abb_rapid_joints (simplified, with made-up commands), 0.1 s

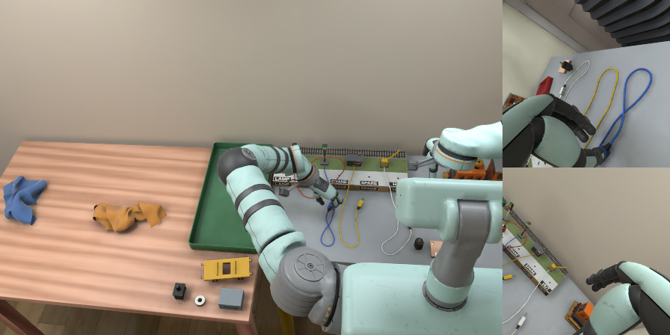R joints 124 52 -90 127 -128 93 -104, 403 -40 327, 0 0 -100, 100 0 0, 81, tips 13 -10 103, 18 89 104, 3 90 105. L joints 90 53 -120 80 -28 47 48, 494 193 44, 15 -5 -99, 32 95 0, 18, tips 13 -25 104, 17 -55 105, 3 -56 105. Torso joints 275. Camera -347 192 1236, 62 16 -77, 11 -99 -11
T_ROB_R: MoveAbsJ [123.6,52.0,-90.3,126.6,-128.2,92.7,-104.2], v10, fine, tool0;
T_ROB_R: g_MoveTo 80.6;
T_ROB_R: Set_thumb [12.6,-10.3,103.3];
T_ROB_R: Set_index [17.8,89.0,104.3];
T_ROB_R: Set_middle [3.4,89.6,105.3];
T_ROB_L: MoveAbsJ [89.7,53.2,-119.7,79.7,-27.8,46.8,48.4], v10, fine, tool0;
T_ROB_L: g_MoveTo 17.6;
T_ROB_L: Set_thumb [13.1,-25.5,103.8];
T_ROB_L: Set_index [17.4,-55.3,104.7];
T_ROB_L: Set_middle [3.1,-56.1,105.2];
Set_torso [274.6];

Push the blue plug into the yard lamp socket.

T_ROB_L: MoveAbsJ [86.9,52.6,-119.1,78.6,-27.6,45.6,47.1], v150, fine, tool0;
T_ROB_L: g_MoveTo 21.4;
T_ROB_L: Set_thumb [12.8,-22.3,104.4];
T_ROB_L: Set_index [17.9,-57.0,105.5];
T_ROB_L: Set_middle [3.1,-55.4,105.1];
